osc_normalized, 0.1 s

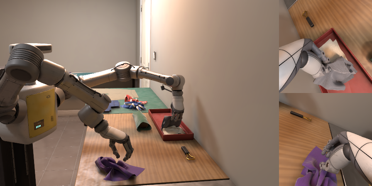R 610 -104 73, 8 14 -99, 99 6 9, 22, tips 15 31 134, 25 69 135, 7 70 135, -12 70 131. L 736 427 92, -19 41 -89, -39 80 46, 0, tips 17 -39 134, 26 -51 135, 8 -53 136, -11 -52 132. Base. Camera 997 -1060 571, -30 93 -21, 95 31 1

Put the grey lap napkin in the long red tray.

[0.000, 0.000, 0.000, 0.000, 0.000, 0.000, 0.57, 0.000, 0.000, 0.000, 0.000, 0.000, 0.000, 0.000, 0.000, 0.000, 0.000, 0.000, 0.000, 0.005, -0.012, -0.008, 0.000, 0.000, 0.000, 1.00, 0.000, 0.000, 0.000, 0.000, 0.000, 0.000, 0.000, 0.000, 0.000, 0.000, 0.000, 0.000, 0.000, 0.000, 0.000]
